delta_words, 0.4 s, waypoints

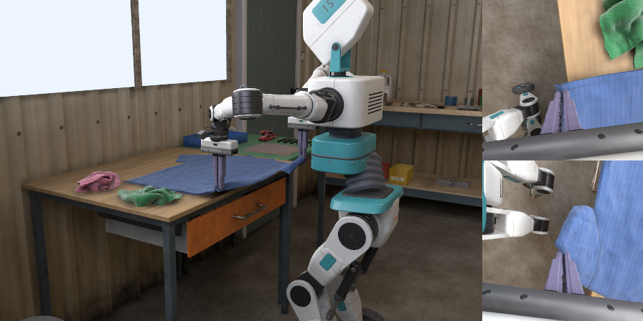R 267 424 2011, 0 100 0, -85 0 52, 4. L -77 455 1640, 0 100 1, -85 -1 52, 5. Base. Camera 1303, 0 22 98, 100 0 0

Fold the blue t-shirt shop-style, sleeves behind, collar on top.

R left 35 up 49 away 21 tipaway 0 close 3 L left 13 up 18 away 7 tipaway 0 open 1 B500500500
